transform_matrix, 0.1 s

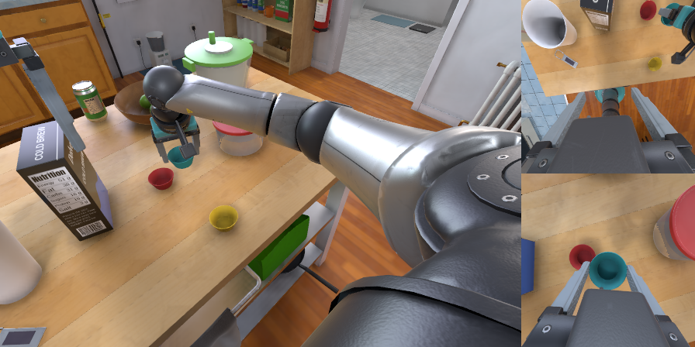R 561 -241 100, 36 -11 -93, -32 -95 -1, 62. L 400 -16 332, 0 0 -100, 0 -100 0, 80. Camera 70 -54 532, 52 -47 -71, -67 -74 0
right matrix: 0.876 -0.322 0.360 0.561 -0.301 -0.947 -0.114 -0.241 0.378 -0.008 -0.926 0.100; gripper: 0.062
left matrix: 1.000 0.000 0.001 0.400 0.000 -1.000 0.001 -0.016 0.001 -0.001 -1.000 0.332; gripper: 0.080

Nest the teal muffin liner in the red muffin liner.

right matrix: 0.881 -0.297 0.369 0.587 -0.276 -0.955 -0.110 -0.204 0.385 -0.005 -0.923 0.096; gripper: 0.061
left matrix: 1.000 0.000 0.001 0.400 0.000 -1.000 0.000 -0.016 0.001 0.000 -1.000 0.332
